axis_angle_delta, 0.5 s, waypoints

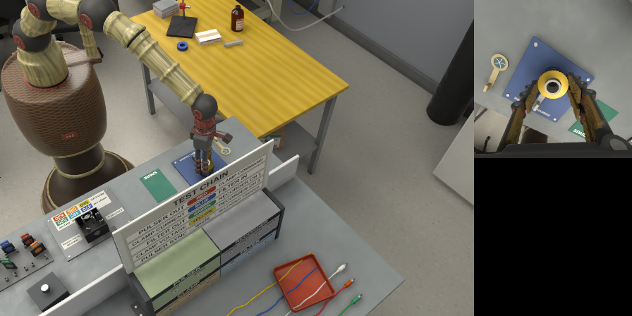R 645 410 52, 0 -1 -100, 74 -68 0, 55. Base. Camera 1528 52 1261, -55 30 -78, 44 90 4

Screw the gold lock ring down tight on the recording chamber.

position: 0.0 0.1 0.0; rotation: -0.11 0.10 0.99 0.4; gripper: 6.7
